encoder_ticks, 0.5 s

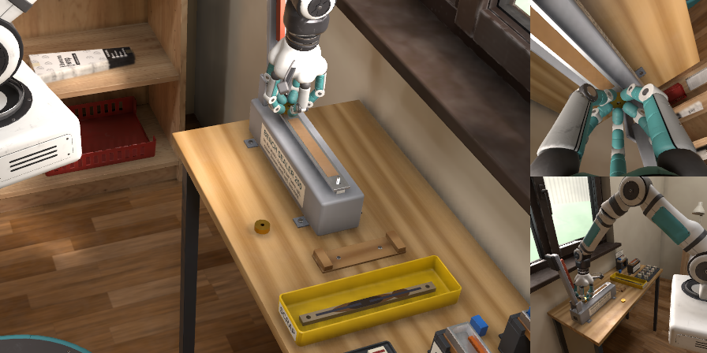R joints 8 40 98 13 41 -90, 620 -45 114, 4 14 -99, 31 94 14, 17, tips 0 -18 146, 18 -6 145, 9 13 143, -10 12 144, -17 -5 146. Torso joints 679. Base. Camera -294 -1064 1051, 50 59 -63, 80 -60 7
2142,2505,3166,2192,2516,1026,17,0,-18,146,18,-6,145,9,13,143,-10,12,144,-17,-5,146,679,0,0,2048

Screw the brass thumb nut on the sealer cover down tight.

2142,2508,3164,2188,2518,1718,1,0,-4,138,0,0,135,1,0,135,1,-1,134,3,-1,133,679,0,0,2048
